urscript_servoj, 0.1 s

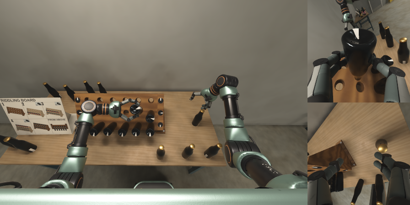R joints 28 17 83 32 -99 121, 599 -288 266, 21 27 -94, -45 -83 -34, 74, tips 0 -46 146, 12 45 147, -12 45 147. L joints 8 14 96 84 -83 -19, 502 97 323, 18 -93 -31, -84 2 -55, 47, tips 0 32 145, 12 -31 146, -12 -32 147. Torso joints 867. Base. Head 0 52. Camera 130 0 862, 62 0 -78, 0 -100 0
servoj([0.4941, 0.2917, 1.4435, 0.5556, -1.7202, 2.1134]) # right
rq_move(105) # right
set_thumb([0.000, -0.046, 0.146]) # right
set_index([0.012, 0.045, 0.147]) # right
set_middle([-0.012, 0.045, 0.147]) # right
servoj([0.1369, 0.2460, 1.6687, 1.4664, -1.4412, -0.3290]) # left
rq_move(161) # left
set_thumb([0.000, 0.032, 0.145]) # left
set_index([0.012, -0.031, 0.146]) # left
set_middle([-0.012, -0.032, 0.147]) # left
set_torso([0.867])
set_base([0.000, 0.000, 0.0000])
set_head([0.0002, 0.8996])

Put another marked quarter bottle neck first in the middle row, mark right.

servoj([0.5639, 0.2524, 1.2898, 0.3331, -1.7829, 2.0530]) # right
servoj([0.0759, 0.2562, 1.7031, 1.3731, -1.4642, -0.5741]) # left
rq_move(190) # left
set_thumb([0.000, -0.001, 0.132]) # left
set_index([0.012, -0.005, 0.138]) # left
set_middle([-0.012, -0.005, 0.139]) # left
set_base([0.000, 0.000, -0.0002])
set_head([-0.0023, 0.9001])
